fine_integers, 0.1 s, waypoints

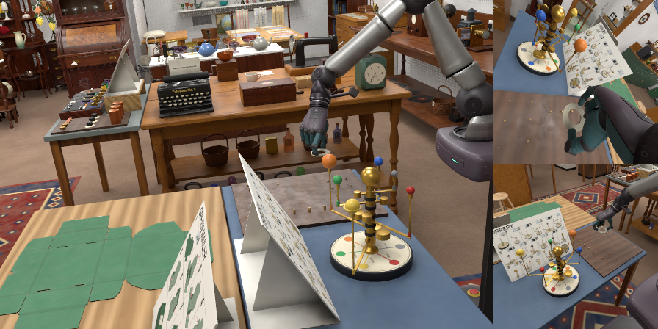R 525 -28 183, 0 0 -100, 46 89 0, 32, tips 15 15 108, 16 80 109, 6 45 65, -10 41 58, -22 41 52. Base. Camera 773 1422 736, -1 -93 -36, -99 5 -9
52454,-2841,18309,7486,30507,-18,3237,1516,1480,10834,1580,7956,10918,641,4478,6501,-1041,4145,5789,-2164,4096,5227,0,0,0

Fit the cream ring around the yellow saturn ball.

52708,5165,24001,10915,29475,-4,1699,1525,1879,10769,1598,7395,10838,642,4479,6492,-1060,4163,5781,-2109,4060,5287,5,-15,0
